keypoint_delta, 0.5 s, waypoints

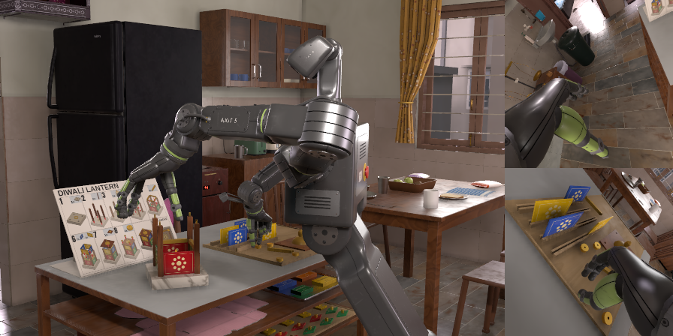R 13 514 1993, -1 100 0, 32 0 95, 22, tips 15 28 125, 24 65 126, 7 66 126, -10 40 66, -21 39 60. L -207 248 1195, -1 100 0, 95 1 -31, 96, tips 15 12 123, 21 -106 124, 4 -106 125, -13 -107 122, -28 -104 102. Base. Camera 574, 0 12 99, 100 -1 0

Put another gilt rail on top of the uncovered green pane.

R513505503499501496503501504t500499500i500500500m500501499r500500500l500500500 L499500500501501500501501500
